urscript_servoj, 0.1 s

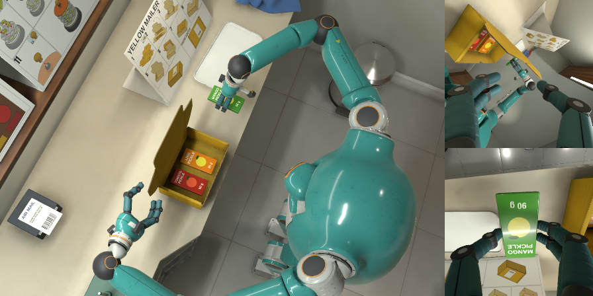R joints 80 70 -65 108 86 -85 -33, 472 -250 938, 9 -1 -100, 3 100 0, 53, tips 0 -35 145, 12 36 146, -12 35 146. L joints 60 53 -20 66 128 -88 153, 549 201 1076, -2 -94 -33, 70 -25 67, 60, tips 0 39 145, 12 -38 146, -12 -38 146. Torso joints 473. Base. Camera 337 452 2390, 5 -34 -94, -92 -37 9
servoj([1.3904, 1.2227, -1.1372, 1.8802, 1.4987, -1.4804, -0.5681]) # right
rq_move(148) # right
set_thumb([0.000, -0.035, 0.145]) # right
set_index([0.012, 0.036, 0.146]) # right
set_middle([-0.012, 0.035, 0.146]) # right
servoj([1.0503, 0.9329, -0.3499, 1.1574, 2.2336, -1.5355, 2.6775]) # left
rq_move(134) # left
set_thumb([0.000, 0.039, 0.145]) # left
set_index([0.012, -0.038, 0.146]) # left
set_middle([-0.012, -0.038, 0.146]) # left
set_torso([0.473])
set_base([0.000, 0.000, 0.0000])

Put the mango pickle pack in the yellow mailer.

servoj([1.4485, 1.0606, -1.1585, 1.8624, 1.4775, -1.5221, -0.4415]) # right
rq_move(177) # right
set_thumb([0.000, -0.022, 0.143]) # right
set_index([0.012, 0.025, 0.145]) # right
set_middle([-0.012, 0.024, 0.144]) # right
servoj([1.0487, 0.9309, -0.3514, 1.1533, 2.2329, -1.5362, 2.6745]) # left
